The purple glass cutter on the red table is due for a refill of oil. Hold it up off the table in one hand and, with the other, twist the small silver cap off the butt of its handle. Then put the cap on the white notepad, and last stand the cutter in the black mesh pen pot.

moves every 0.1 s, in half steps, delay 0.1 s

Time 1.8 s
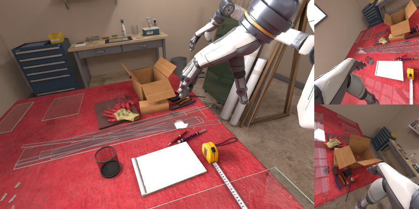C532 R554564485500600500414500551096t515488623i521606624m504606625r487607622l472604602e636545481 L526547328501600500586499449096t515512623i521394624m504394625r487393622l472396602e575550286

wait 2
Li501500500r500511501l500502501
Li502500500m501500500r500542494l502524507
Li502500500m502500500r502563467l506554496
Lr503550448l507561468
Lr502523457l505538455
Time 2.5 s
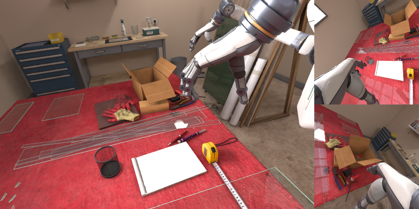C532 R554564485500600500414500551096t515488623i521606624m504606625r487607622l472604602e636545481 L526547328501600500586499449096t515512623i522395624m505394625r487423620l473411608e575550286

Ll501511465
Ll500500486
Lr500500498l501500497
Lr500500498l501500498
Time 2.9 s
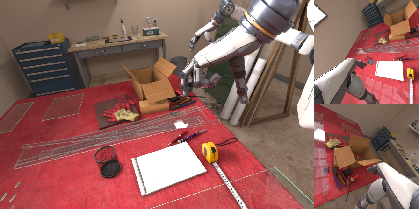C532 R554564485500600500414500551096t515488623i521606624m504606625r487607622l472604602e636545481 L526547328501600500586499449096t515512623i523394624m506394625r490461570l478462563e575550286

Ri501500500r500489501l500498501 Lr500500498
Ri502500500m501500500r500458494l502476507 Lr500500498
Ri502500500m502500500r502437467l506446496 Ll500500499
Rm502500500r503450448l507439468
Rl505462455 Lr500499499l500499499
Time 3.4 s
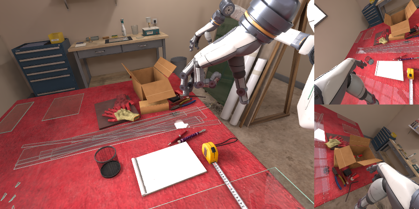C532 R554564485500600500414500551096t515488623i523605624m504606625r487576620l473589608e636545481 L526547328501600500586499449096t515512623i523394624m506394625r490461568l479462561e575550286

Rl501489465
Rl500500486 Lr500499499
Rt500501500i500499500m500499500r500501495l500501494 Lt500499500i501501500m500501500
Rt500512501i500485501m500488500 L495522518500504500500t500488501i500515501m500512500
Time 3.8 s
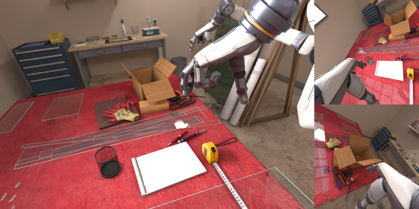C532 R554564485500600500414500551096t515488623i523606624m506606625r490540571l478538564e636545481 L526547328501600500586499449096t515512623i523394624m506394625r490460567l479461560e575550286

L489556547500510500500i500515501
Rt500514501i501487500m500488500r500500499 L485576567500514500500t500486501i500513500m500512500
Rt500512500i501489500m500488500 L484580572500516500500t500489500i500511500m500512500
Rt500513500i500488500m500488500 L484582572500516500500t500488500i500512500m500512500
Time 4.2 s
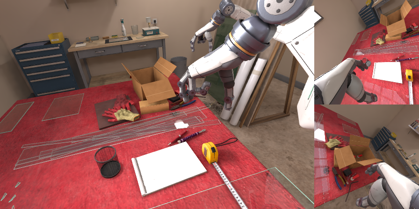C532 R554564485500600500414500551077t515500624i523590625m506594625r490541566l478539560e636545481 L524557337501600500583499444077t515500624i523410625m506406625r490460566l479461560e576553285

Rt500513500i500488500m500488500 L482582572500516500500t500487500i500512500m500512500
Rt500512500i500488500m500488500 L480582573500516500500t500488500i500512500m500512500
Rt500510500i500488500m500488500 L482582574501516502500t500490500i500512500m500512500
Rt500509500i500495500m500488500 L482580572501516502500t500491500i500510500m500512500
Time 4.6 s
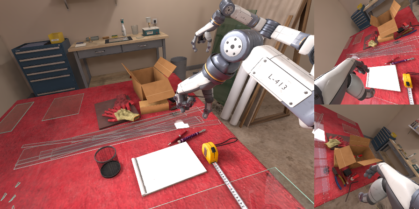C532 R554564485500600500414500551046t515516625i524575625m506579625r490540566l478539560e636545481 L520575353502600499575498434046t515484625i523425625m506421625r490460566l479461560e573553287

Rt500508500i500496500m500495500 L482582572500516500500t500491500i500505500m500505500
Rt500503500i500498500m500496500 L480580573500516500500t500497500i500503500m500505500e463478538
Rt500500499i500499500 L480580573501516502500t500496500m501503500
Rt500505499i499496499m500495499r500500499l500500499 L480578573501516502500t500498499i500502499m500502499l500500499
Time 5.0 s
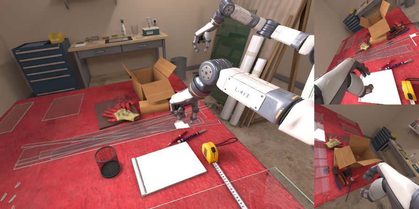C532 R554564485500600500414500551028t515526625i524568625m506569626r490540566l478539560e636545481 L516593369502600498566497425027t515475625i523434625m506432625r490460566l479461560e566550294

Rt500501500i500499500m500499500r500499500 L480582573501516502500t501491498i500504499m500504499r500500498l500500498
Rt500506499i500497499m500497499r500500499 L478580573501516502500t500497499i500501499m500502499r500500499l500500499
Rt500499500i500501500m500502500r500500501 L478580573501516502500t500492498i500503499m500504499r500500498l500500499
L479574569501514502500t499503501i500498501m500499501r500500501l500500501
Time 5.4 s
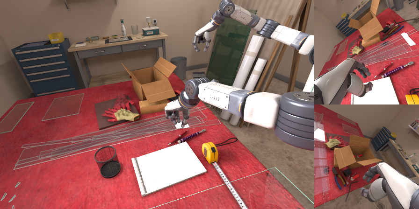C532 R554564485500600500414500551022t515528624i524566625m506565625r490540566l478539559e636545481 L512611384502600498557497418017t516469623i523438624m506436625r490460565l478461559e556549307

L482568564501512502500t500498500i500501500m500501500r500499500l501500500
Rt500499501 L487548546501510502500t500505502i500497501m500498501r500500501l501500501e480518552
Rr500500499 L494520521t500503501e492506523
Le499496504
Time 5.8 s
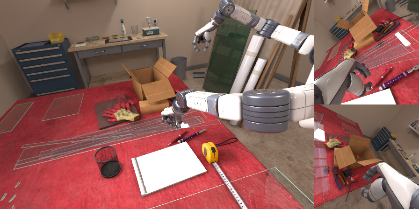C532 R554564485500600500414500551025t515527624i523566625m506567625r490540567l478539559e636545481 L509625397501600497549497413017t515468624i523437625m506437625r490460565l479461559e549554321

hold
hold
hold
R499500498
R493502492496500501500
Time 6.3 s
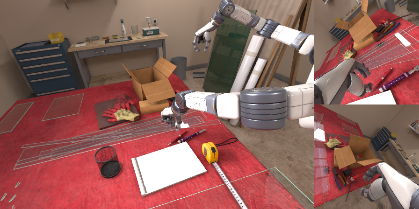C532 R554564485500600500414500551025t515527625i523566625m506567625r490540566l478539559e636545482 L509626398501600498548498413021t515471624i523435625m506435625r490460566l479461559e549553322

R485504479491498505500
R475504466486496508500
R467504451481494512500e488502495
R460504437473494514500e486500494
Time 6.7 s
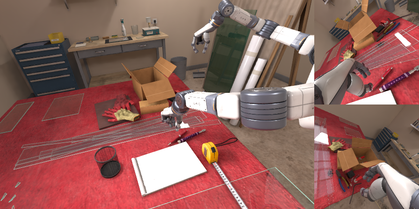C532 R550565480497600494413501550025t515527625i523566625m506567625r490540566l478539559e634546481 L509625398501600498548498413021t515471624i523435625m506435625r490460566l479461559e549553322

R453502420465496515500e481504491
R449500407455496516500e478508490
R450496394448496515500e476510488
R451488385440496516500e473512487
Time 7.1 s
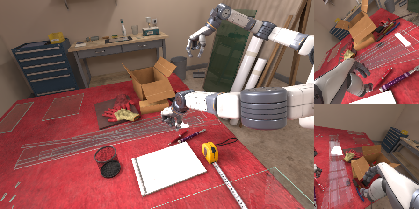C532 R540565462487594468411504546025t515527625i523566625m506567625r490540566l478539559e630546479 L508625398501600498549498413021t515471624i523435625m506435625r490460566l479461559e549553322

R450476375431498514500e470514484
R453466372424500510500e465516481
R457456369414502505500e462516478
R461446378408506498500e468518478
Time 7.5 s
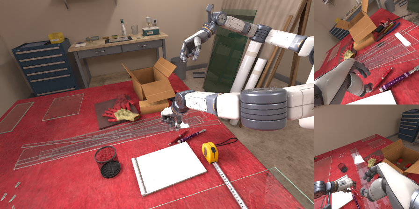C532 R529559433479564426410517540025t515527625i523566625m506567625r490540566l478539559e623549475 L509625398501600498549498413021t515471624i523435625m506435625r490460566l479461559e549553322

R464436388399508490500e463520474
R465430402395508483500e462524470
R460430422389510477500e463522467
R456436444384512468500e467526466
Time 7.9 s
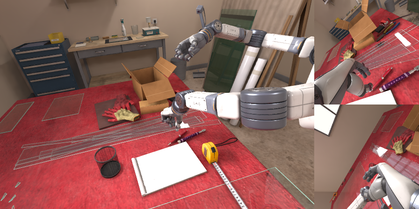C532 R520543407476499403414546521025t515527625i523566625m506567625r490540566l478539559e615553469 L508625398501600498549498413021t515471624i523435625m506435625r490460566l479461559e549553322

R450450467382514460500e464530463
R445470485381514452500e468526462
R439496499378516447500
R438528508378518440500
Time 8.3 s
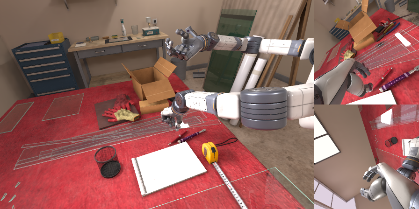C532 R509529400456434439432568475025t515527625i523566625m506567625r490540566l478539559e607559461 L508625398500600498549498413021t515471624i523435625m506435625r490460566l479461559e549554322

R441560511381518435500
R450592507386520432500
R463618496388524427500
R481622485393526428500e481514451
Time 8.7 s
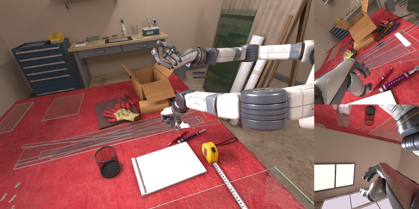C532 R495542405420442512454549426025t515527625i523566625m506567625r490540566l478539559e601565450 L508625398501600498549498413021t515471624i523435625m506435625r490460566l479461559e549554322

R492588486402522437500e484498459
R494536500415514452500e489482478
R491498511426506464500
R492480509431502473500
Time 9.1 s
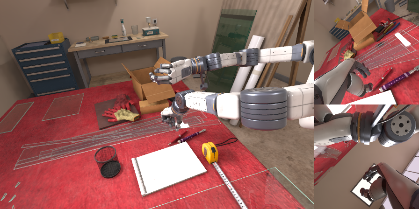C532 R491563404411507546454507411025t515527625i523566625m506567625r490540566l478539559e598566442 L508626398501600498549498413021t515471624i523435625m506435625r490460566l479461559e549554322

R495476506434504474500e496472495
R498486513436510469500e496468495
R503508530440520461500e499466496 Le500500500
R510530547446532451500e498466494
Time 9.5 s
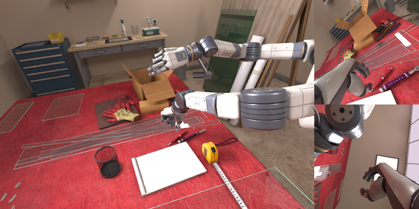C532 R490561406420548536448473419025t515527625i523566625m506567625r490540566l478539559e597560441 L508625398501600498549498413021t515471624i523435625m506435625r490460566l479461559e549554322

R521538556450540446500e501462496
R532534551455540447500e500466494
R538526545460538451500e501466496
R539516532467534458500e505466494
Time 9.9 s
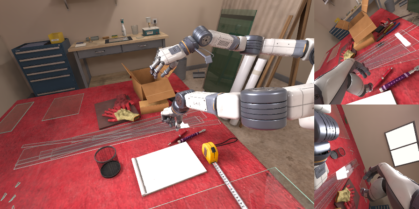C532 R496569417455585527418473449025t515527625i523566625m506567625r490540566l478539559e597552440 L509625398501600498549498413021t515471624i523435625m506435625r490460566l479461559e549553322

R537508525471532465500e502472493
R536502516472528469500e502478493
R533500511477524473500e502482493
R526498509482518480500e499484496
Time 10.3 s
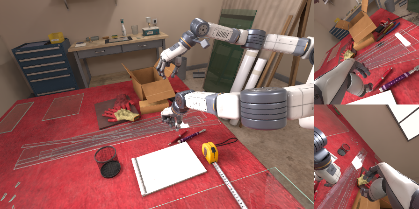C532 R505572422486598511404489476025t515527625i523566625m506567625r490540566l478539559e597546439 L509626398501600498548498413021t515471624i523435625m506435625r490460566l479461559e549554322

R520496504487514485500
R514498504490510488500
R508498500494506493500
hold
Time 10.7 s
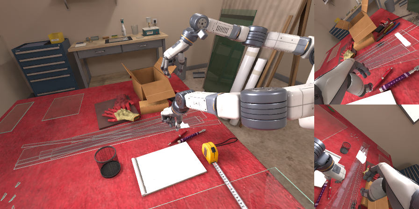C532 R511572423499600501401499488025t515527625i523566625m506567625r490540566l478539559e598544438 L509625398501600498548498413021t515471624i523435625m506435625r490460566l479461559e549553322

hold
hold
L532524501
L561548503499502498500
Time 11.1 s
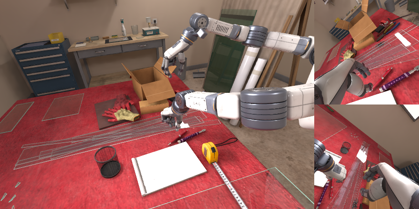C532 R511572423500600500401500489025t515527625i523566625m506567625r490540566l478539559e598543438 L509626398500600498549498413021t515471624i523435625m506435625r490460566l479461559e549553322

L563554502
L546550501
L529544500502502499500
L516540499
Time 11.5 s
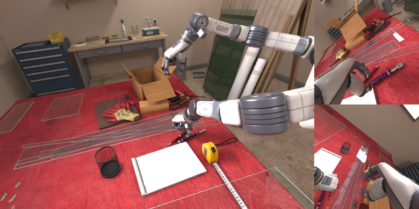C532 R511572423500600500401500489025t515527625i523566625m506567625r490540566l478539559e598543438 L521637398501600498548497412021t515471624i523435625m506435625r490460566l479461559e549556321

L506532500500500500500
L501524502
L499514502
hold
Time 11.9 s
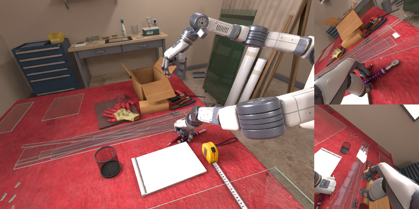C532 R511571422500600500401500489025t515527625i523566625m506567625r490540566l478539559e598543438 L522643398501600498547498412021t515471624i523435625m506437625r490460566l479461559e549560322

L501506498m500498501
Lm500497501
hold
hold
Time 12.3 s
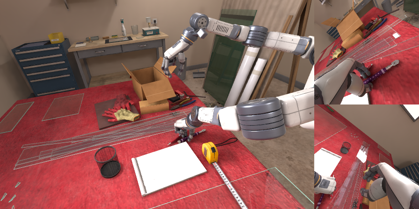C532 R511571422500600500401500489025t515527625i523566625m506567625r490540566l478539559e598543438 L522643398501600499547499412021t515471624i523435625m506436625r490460566l479461559e549560322

Lm501497501
Lt500495500i500505500m500503501
Lm500504501
Lt500495500i500505500m500504500
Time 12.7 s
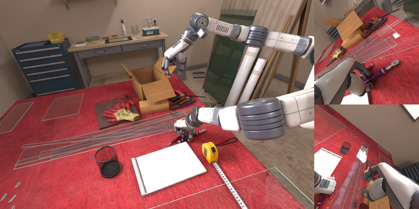C532 R511571422500600500401500489025t515527625i523566625m506567625r490540566l478539559e598543438 L522643398501600499547499412017t515469625i524437625m506438625r490460566l479461559e549560322

Lt500495500i500505500m500501500
Lt500500499i500505500m500499500
Lt500496498i500502499m500502499
Lt501489497i499504498m500505498r500500498l500500498
